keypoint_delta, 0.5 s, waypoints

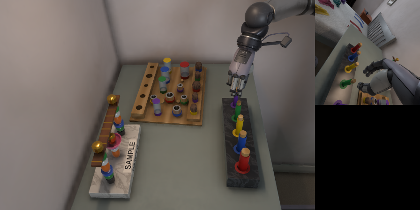R 184 523 595, -1 100 1, -58 0 -81, 25, tips 12 21 104, 19 58 105, 6 58 105, -8 34 55. Base. Camera 687, -7 68 73, 99 10 0

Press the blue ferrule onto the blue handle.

R500494500498501496503501503t500500500i500500500r500500500
